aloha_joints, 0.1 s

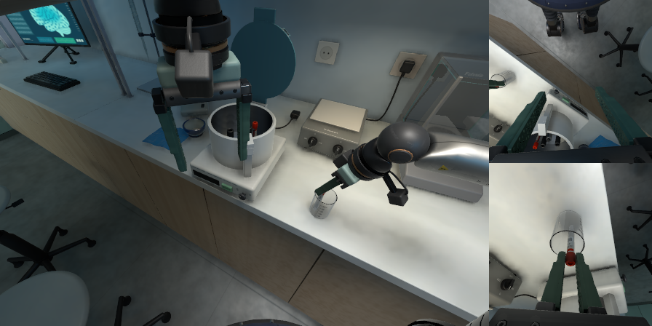R joints 79 86 -81 133 -102 69 -150, 381 -303 96, 36 13 -93, -32 95 1, 15. L joints 125 6 -89 86 125 -97 82, 346 -32 307, 0 0 -100, 0 100 0, 80. Torso joints 351. Camera 119 -21 514, 69 -18 -70, -26 -97 0
[2.188, 0.109, -1.551, 1.493, 2.179, -1.694, 1.430, 1.00, 1.374, 1.506, -1.411, 2.316, -1.788, 1.209, -2.618, 0.19, 0.351]

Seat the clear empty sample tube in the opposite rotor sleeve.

[2.188, 0.109, -1.551, 1.494, 2.179, -1.694, 1.430, 1.00, 1.382, 1.506, -1.402, 2.317, -1.776, 1.220, -2.621, 0.15, 0.351]
